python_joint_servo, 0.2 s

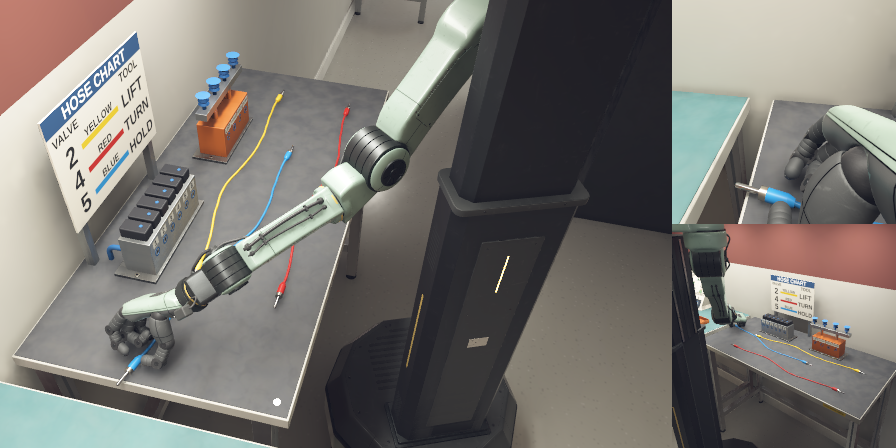R joints -116 36 42 -34 -37 91, -213 720 12, -41 33 -85, 58 82 4, 14, tips 22 33 129, 23 80 130, 8 52 89, -13 49 80. Torso joints 744. Base. Camera -889 510 976, 71 -16 -69, -18 -98 5
arm.servo_j([-2.017, 0.621, 0.739, -0.601, -0.653, 1.592])
arm.gripper.move(0.014)
arm.move_thumb(0.022, 0.033, 0.129)
arm.move_index(0.023, 0.080, 0.130)
arm.move_middle(0.008, 0.052, 0.089)
arm.move_ring(-0.013, 0.049, 0.080)
torso.move(0.744)
base.move(0.000, 0.000, 0.000)

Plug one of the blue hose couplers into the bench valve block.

arm.servo_j([-2.018, 0.658, 0.630, -0.663, -0.596, 1.669])
arm.gripper.move(0.015)
arm.move_middle(0.008, 0.052, 0.090)
